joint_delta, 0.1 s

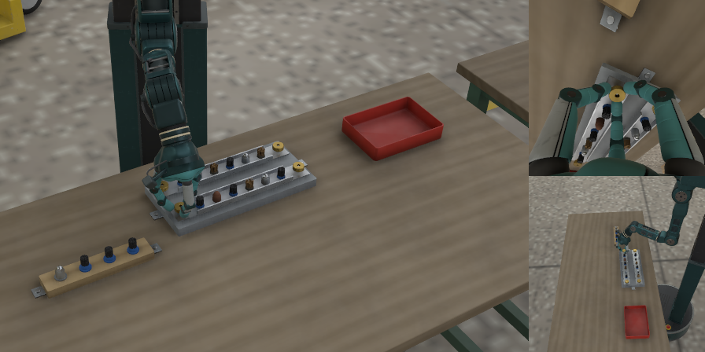R joints -4 -5 108 12 -65 162, 410 46 47, 0 0 -100, -93 -36 0, 24, tips 0 -19 153, 18 10 153, -18 11 153. Torso joints 813. Base. Camera 1784 60 1229, -77 9 -63, 8 100 4

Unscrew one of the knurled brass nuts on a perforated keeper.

R517505494557476407488t500505497i492495496m509495496 B500500500
